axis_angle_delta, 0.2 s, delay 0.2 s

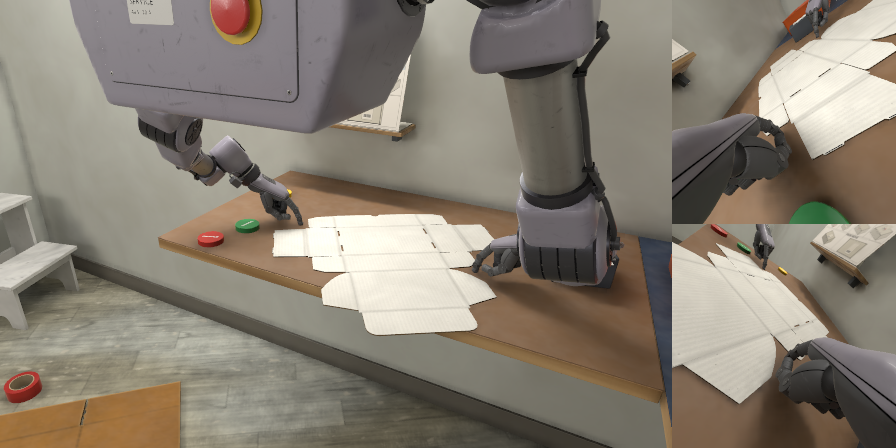R 529 -217 826, 1 2 -100, 59 81 2, 0, tips 33 78 94, 27 111 121, 5 41 64, -11 37 59, -27 36 54. L 545 370 825, 1 -2 -100, -63 78 -2, 0, tips 32 -78 94, 27 -112 120, 5 -40 64, -11 -38 58, -27 -36 54. Base. Camera -383 -290 1350, 81 42 -42, 46 -89 2

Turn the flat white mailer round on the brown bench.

right position: -0.5 1.6 0.0; rotation: -0.71 0.53 0.47 1.2; thumb: 0.0 0.0 0.0; index: 0.0 -0.1 0.0; middle: 0.0 0.0 0.0; ring: 0.0 0.0 0.0; little: 0.0 0.0 0.0
left position: -0.3 -1.2 0.0; rotation: 0.81 0.57 0.14 1.0; thumb: 0.0 0.0 0.0; index: 0.0 0.3 0.1; middle: 0.0 0.0 0.0; ring: 0.0 0.0 0.0; little: 0.0 0.0 0.1
base: 0.0 0.0 0.0
